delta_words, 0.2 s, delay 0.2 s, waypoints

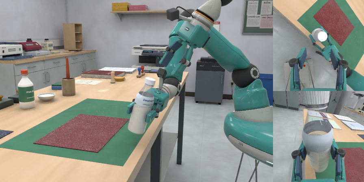R 11 229 713, -50 15 -85, -85 -26 46, 52. L 96 94 712, -52 85 8, -37 -31 88, 60. Camera 334, 0 22 97, 100 -1 0

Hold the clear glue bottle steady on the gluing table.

R down 17 tipaway 0 close 3 L left 18 down 10 tipnear 1 cw 3 tipright 4 close 8
